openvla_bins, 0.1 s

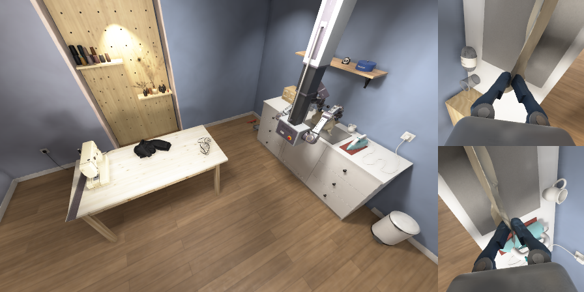R 1343 -303 1915, 37 54 76, 81 -58 3, 1. L 1243 -436 2060, 37 54 75, -81 58 -2, 2. Base. Camera 1303, 0 -74 -68

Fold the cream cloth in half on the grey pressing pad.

128 128 128 128 128 128 0 128 128 128 128 128 128 16 128 128 128
